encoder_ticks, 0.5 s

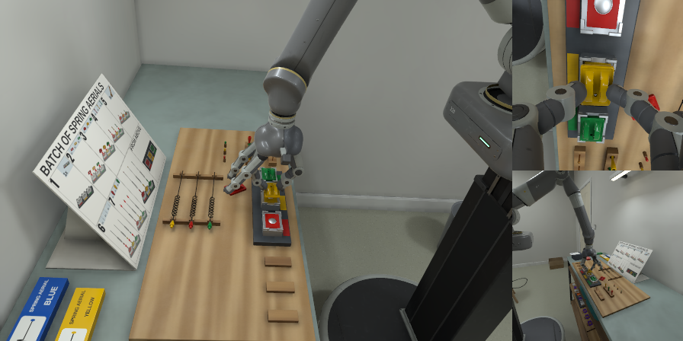R joints 3 45 -7 115 10 23 -28, 531 -78 95, 1 0 -100, 100 -2 1, 20, tips 0 -24 176, 30 109 170, 0 20 178, -30 101 173. Torso joints 917. Base. Camera 686 673 708, -12 -79 -60, -99 9 8
2082,2565,1963,3356,2167,2308,1730,20,0,-24,176,30,109,170,0,20,178,-30,101,173,917,0,0,2048

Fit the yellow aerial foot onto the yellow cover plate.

2143,2564,2013,3383,2205,2234,1715,6,0,-20,175,30,111,169,0,13,175,-30,100,173,917,0,0,2048
